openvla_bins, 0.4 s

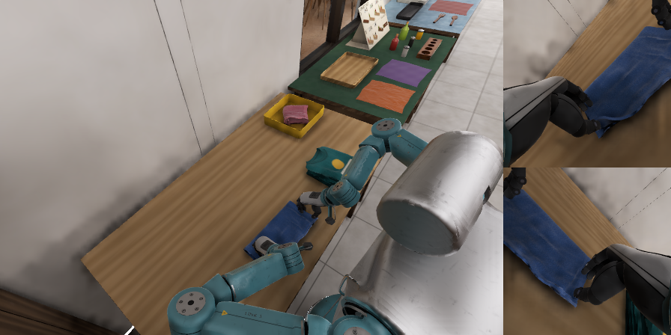R 217 175 987, 8 66 75, -78 -43 46, 31, tips 15 23 124, 21 70 126, 4 68 125. L 55 308 886, 7 67 74, 66 52 -53, 33, tips 15 -23 124, 21 -70 126, 4 -71 126. Base. Camera 1719, -7 -66 -75

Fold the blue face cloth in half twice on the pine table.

136 131 124 119 134 119 97 128 128 128 128 128 128 128 129 128 133 133 122 122 138 124 95 128 128 128 128 128 128 128 128 128 128 128 128
